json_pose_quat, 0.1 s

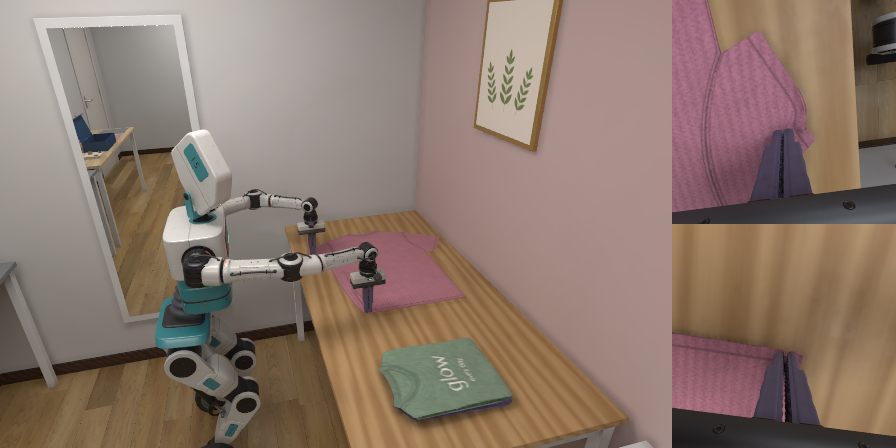R 654 -214 15, 1 0 -100, -100 0 -1, 4. L 525 295 15, 0 0 -100, -100 0 0, 1. Base. Camera 237 -1546 1050, 20 88 -43, 97 -23 -3
{"right": {"position": [0.654, -0.214, 0.015], "rotation": [0.002, -0.708, 0.706, -0.002], "gripper": 0.004}, "left": {"position": [0.525, 0.295, 0.015], "rotation": [0.001, 0.708, -0.707, 0.002], "gripper": 0.001}, "base": [0.000, 0.000, 0.000]}

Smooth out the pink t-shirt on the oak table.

{"right": {"position": [0.655, -0.214, 0.010], "rotation": [0.002, -0.707, 0.707, -0.002], "gripper": 0.005}, "left": {"position": [0.526, 0.295, 0.011], "rotation": [0.001, 0.708, -0.706, 0.000], "gripper": 0.002}}
